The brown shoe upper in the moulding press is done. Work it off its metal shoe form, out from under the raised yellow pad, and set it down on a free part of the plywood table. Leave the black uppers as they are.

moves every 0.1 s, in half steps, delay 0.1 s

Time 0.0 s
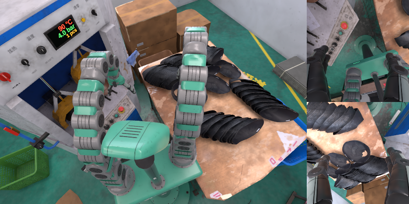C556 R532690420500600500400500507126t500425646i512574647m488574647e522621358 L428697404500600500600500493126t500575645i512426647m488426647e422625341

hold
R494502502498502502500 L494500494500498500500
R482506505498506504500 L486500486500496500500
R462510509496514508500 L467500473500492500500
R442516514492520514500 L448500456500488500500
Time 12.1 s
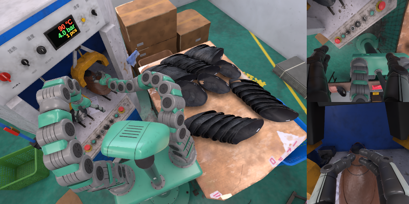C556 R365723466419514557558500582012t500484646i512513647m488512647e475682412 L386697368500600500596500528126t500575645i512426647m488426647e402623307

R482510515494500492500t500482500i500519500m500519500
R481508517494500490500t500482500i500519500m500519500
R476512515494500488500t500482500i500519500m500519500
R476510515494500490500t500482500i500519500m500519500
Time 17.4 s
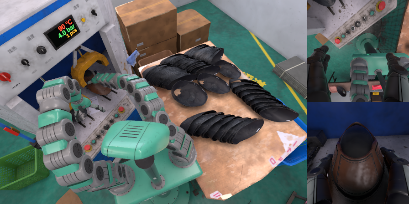C556 R344743481425540552557500582109t500436648i512558650m488567648e442686412 L386697368500600500596500528126t500575645i512426647m488426647e402623307

R500486502502500502500
R500480502504500506500
R498476502504500506500
R498476500504500506500
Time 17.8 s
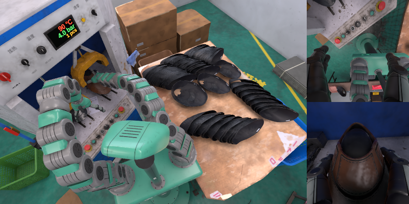C556 R344740482424537553557500582109t500437648i512558650m488567648e443684412 L386697368500600500596500528126t500575645i512426647m488426647e402623307

R498478498504500508500
R502482498504500506500
R502488500502500504500
hold
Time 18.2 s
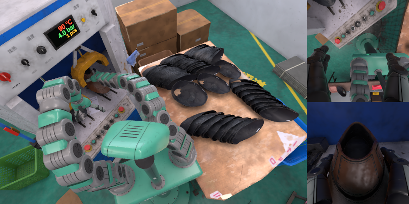C556 R344736482423533554557500582109t500437648i512558650m488567648e444683412 L386697368500600500596500528126t500575645i512426647m488426647e402623307

hold
R498498498
hold
hold
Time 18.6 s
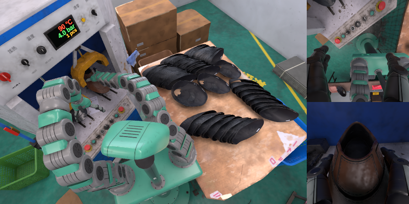C556 R344735482422532554557500582109t500437648i512558650m488567648e444683412 L386697368500600500596500528126t500575645i512426647m488426647e402623307

R502496500502500502500
R504490498504500504500m500469504
R504482498504500508500
R506474498506500512500e506490498
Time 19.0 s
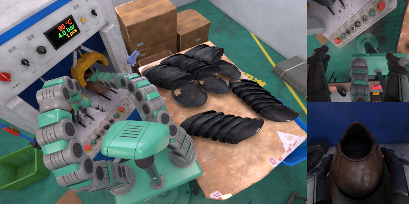C556 R344734481422530555557500582109t500437648i512558650m488567648e444683412 L386697368500600500596500528126t500575645i512426647m488426647e402623307

R508470496510500514500e508492498
R512474492510500514500
R512470492511500518500
R516470489511500518500
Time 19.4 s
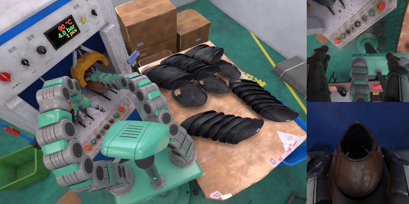C556 R345728480420519557558500582109t500437648i512558650m488567648e446681411 L386697368500600500596500528126t500575645i512426647m488426647e402623307

R535480475508500512500
R559486458504500506500
R574488449
R578494445
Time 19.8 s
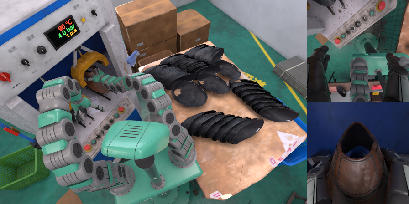C556 R353723475419508558558500581109t500437648i512558650m488567648e454679410 L386697368500600500596500528126t500575645i512426647m488426647e402623307

R582496443498498498500
R582498443496498494500e573462470
R584496443494498490500e573456462
R586496441492498488500e577454455
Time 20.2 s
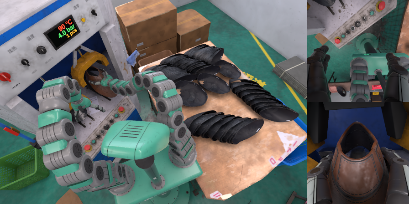C556 R370722463419510558558500581109t500437648i512558650m488567648e469672405 L386697368500600500596500528126t500575645i512426647m488426647e402623307

R590496441490498486500
R592496445487500482500
R596496449485504480500
R599494459485506478500
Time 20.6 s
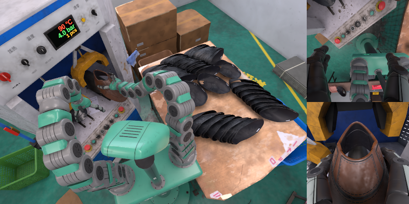C556 R389722450420521557558500581109t500437648i512558650m488567648e486662394 L386697368500600500596500528126t500575645i512426647m488426647e402623308

R599496467485510478500
R591494477485512480500
R569496484487510484500
R546496490492506490500
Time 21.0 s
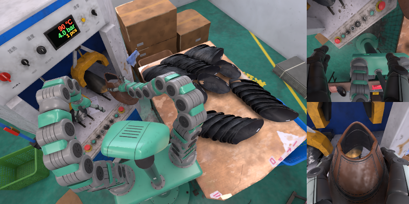C556 R409722443428537559564500577109t500437648i512558650m488567648e498652378 L386697368500600500596500528126t500575645i512426647m488426647e402623307

R522498497
R508500498
R502500498498500498500
R500500500
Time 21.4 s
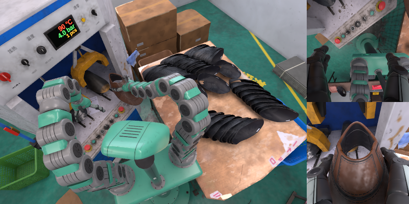C556 R416721441431541560566500575109t500437648i512558650m488567648e502649374 L386697368500600500596500528126t500575645i512426647m488426647e402623307

R502500502
R512500506500502498500
R529500515500506498500
R555502528498510498500
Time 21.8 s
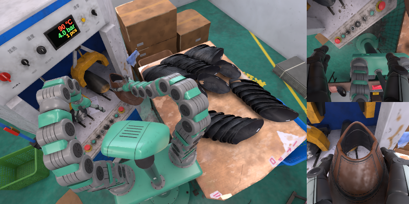C556 R417722442432542560566500575109t500437648i512558650m488567648e502649374 L386697368500600500596500528126t500575645i512426647m488426647e402623307

R577504541498514498500
R592504547498518496500
R598506547496518496500e542498495
R602506545496518496500e544500495
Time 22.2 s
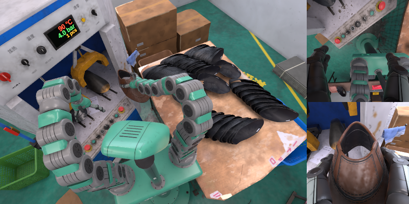C556 R432723449438544565573500569109t500437648i512558650m488567648e510649374 L386697368500600500596500528126t500575645i512426647m488426647e402623307

R602506543498520498500e546502494
R601506541498520498500e544502495
R603506539498518498500e544502495
R603506539498518498500
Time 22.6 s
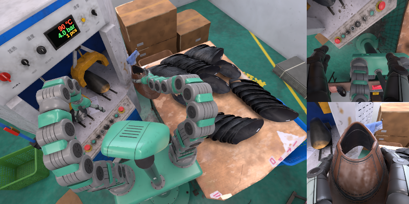C556 R453724459448546572581500558109t500437648i512558650m488567648e521650373 L386697368500600500596500528126t500575645i512426647m488426647e402623307

R605506538498520498500
R603506537498520498500
R603506537498520498500t500530502m500468504
R603506537498520498500
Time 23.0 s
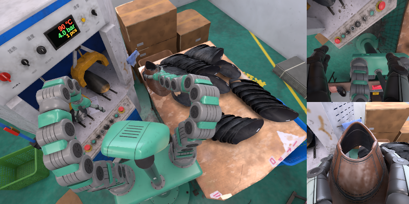C556 R476725466458547578588501547109t500437648i512558650m488567648e532651372 L386697368500600500596500528126t500575645i512426647m488426647e402623307

R603506537498520498500
R605506532498520498500
R605506526498520498500
R607506520498518498500
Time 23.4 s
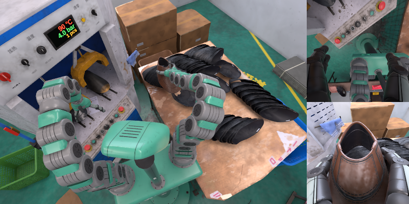C556 R499727474470548582594501535109t500437648i512558650m488567648e541653373 L386697368500600500596500528126t500575645i512426647m488426647e402623307

R609506516498518498500
R610506510498520498500
R610506502498520498500
R610504496500520500500
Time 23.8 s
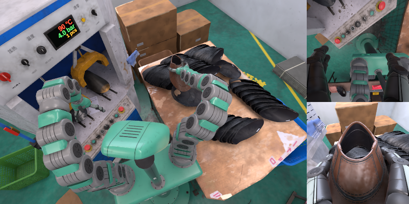C556 R522729477481549585598500522109t500437648i512558650m488567648e550655371 L386697368500600500596500528126t500575645i512426647m488426647e402623307

R610504490500520500500
R610504484498520498500
R607506480498518498500
R605506476500518498500
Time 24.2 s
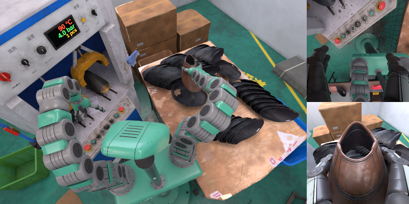C556 R546730475493550587600500508109t500437648i512558650m488567648e559657365 L386697368500600500596500528126t500575645i512426647m488426647e402623307

R605506472500520500500
R605506466498520500500
R603506460498518500500
R601506457498518500500
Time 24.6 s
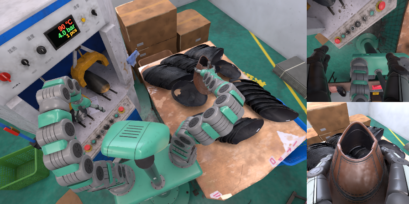C556 R568731469504549587600500495109t500437648i512558650m488567648e567659357 L386697368500600500596500528126t500575645i512426647m488426647e402623307

R598506453500518498500
R596508449500518498500
R594508445498518500500
R592506441498520500500
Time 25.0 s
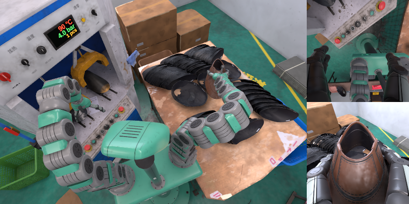C556 R590733459516549586598500482109t500437648i512558650m488567648e574662347 L386697368500600500596500528126t500575645i512426647m488426647e402623307

R590506437500518500500
R586506433500518500500
R584506429500518500500
R580506427500518498500
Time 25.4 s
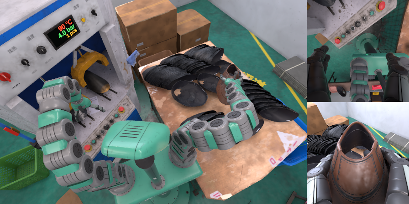C556 R609734445527549583595500469109t500437648i512558650m488567648e578665336 L386697368500600500596500528126t500575645i512426647m488426647e402623307

R577506423500520500500
R573506419500518500500
R571506416500518500500
R569504414500518498500
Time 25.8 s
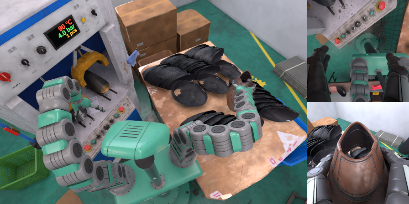C556 R626736429537548579590500457109t500437648i512558650m488567648e580669323 L386697368500600500596500528126t500575645i512426647m488426647e402623307

R565504412500518498500
R561506408500518500500
R557508406500520500500t500529502m500467504
R553506402500520500500
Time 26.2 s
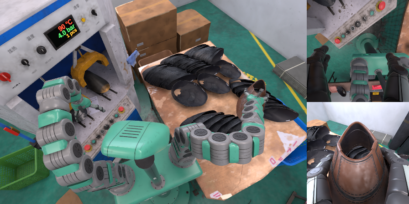C556 R641737407549547574583500445109t500437648i512558650m488567648e578673307 L386697368500600500596500528126t500575645i512426647m488426647e402623307

R549506400500518500500
R545506398500518500500
R541508399500518498500
R535506399500518498500
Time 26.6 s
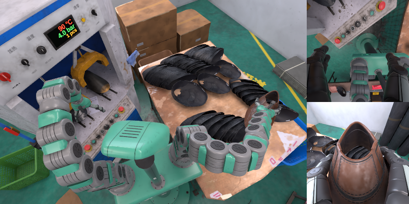C556 R651738388558546568576500435109t500436648i512558650m488567648e575676297 L386697368500600500596500528126t500575645i512426647m488426647e402623307

R533506397500518500500
R530510393500518500500
R528518395500518500500
R525536405500516500500
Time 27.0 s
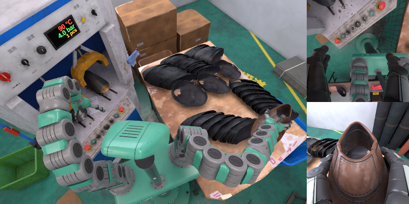C556 R658740365567545560567500426109t500436648i512558650m488567648e570680285 L386697368500600500596500528126t500575645i512426647m488426647e402623307

R521558417500514500500
R516582439500510500500e513562462
R511598462500508500500
R505606482e537568481
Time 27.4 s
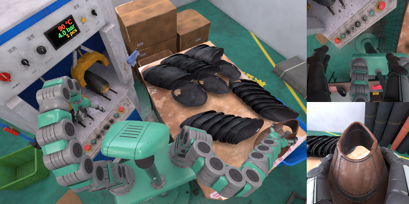C556 R662752348572544553559500420109t500436648i512558650m488567648e568692275 L386697368500600500596500528126t500575645i512426647m488426647e402623307

R502612492e546562490
R500612496e556554498
R498608500e556556502
R498598500e546558500
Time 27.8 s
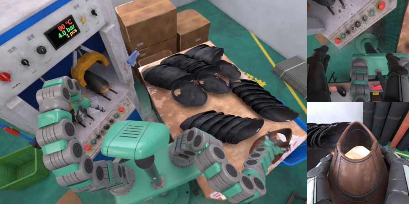C556 R663775345574543552558500418109t500436648i512558650m488567648e577707272 L386697368500600500596500528126t500575645i512426647m488426647e402623307

R500584500e536556501
R500558500
R500538498
R500520498
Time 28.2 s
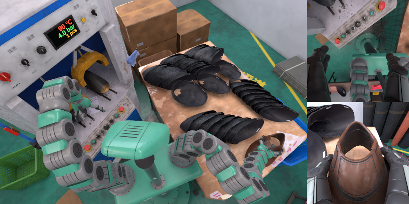C556 R663793345574543552558500418109t500436648i512558650m488567648e585720271 L386697368500600500596500528126t500575645i512426647m488426647e402623307

R500512500
hold
R500502500
hold
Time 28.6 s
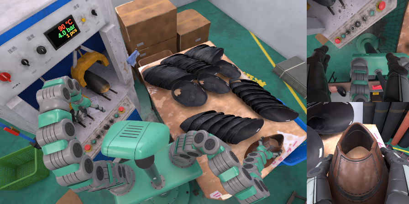C556 R663796345574543552558500418109t500436648i512558650m488567648e586722271 L386697368500600500596500528126t500575645i512426647m488426647e402623307

hold
Rt500521503i500486501m500475504
Rt500507501i500495500m500492502
Rt500499500i500501500m500501500
Rt500499500m500501500
Rt500499501i500502501m500501501
Rt500499501i500502501m500501501
Rt500494500i500504501m500501501
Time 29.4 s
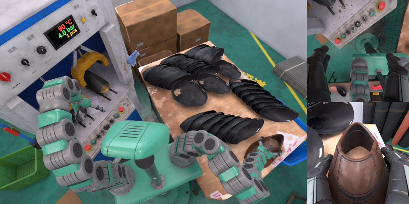C556 R663796345573544552558500418115t500433647i512560650m488570647e586722271 L386697368500600500596500528126t500575645i512426647m488426647e402623307

Rt500492498i500508498m500502500
R500502500t500493498i500509497m500502499
Rt500497499i500508497m500503499
R500498500
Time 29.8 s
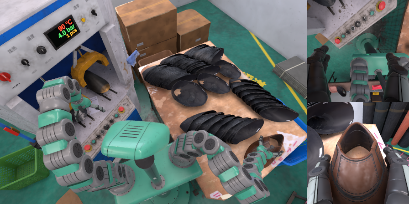C556 R663796345573544552558500418126t500426646i512568649m488573647e586722271 L386697368500600500596500528126t500575645i512426647m488426647e402623307

R498492498500500502500i500503499m500501500
R496482496498500502500i500502499
R492464494496500504500m500499500
R490446492494500506500
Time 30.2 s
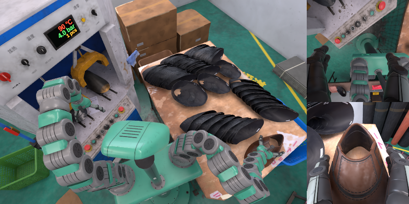C556 R662795345573545552558500418126t500425646i512573647m488575647e585720271 L386697368500600500596500528126t500575645i512426647m488426647e402623307

R490428490492500510500
R490416492492500512500
R488406492490500514500
R490404492489500516500
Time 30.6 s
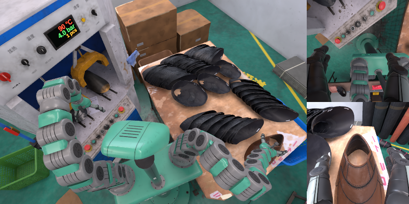C556 R660781343570552549558500418126t500425646i512574647m488574647e580701275 L386697368500600500596500528126t500575645i512426647m488426647e402623307

R492406492489498516500
R492412492490498514500
R492430496492500512500
R496452496494500508500
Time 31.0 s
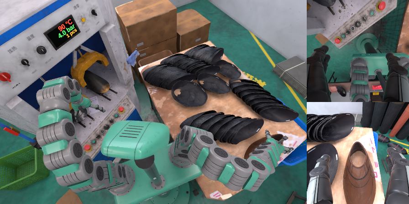C556 R657761341563563545558500419126t500425646i512574647m488574647e572679282 L386697368500600500596500528126t500575645i512426647m488426647e402623307

R498478498
hold
hold
hold
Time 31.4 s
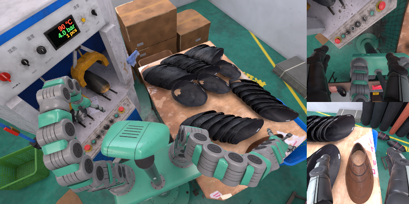C556 R657755341561567543558500419126t500425646i512574647m488574647e569673284 L386697368500600500596500528126t500575645i512426647m488426647e402623307

hold
hold
hold
hold
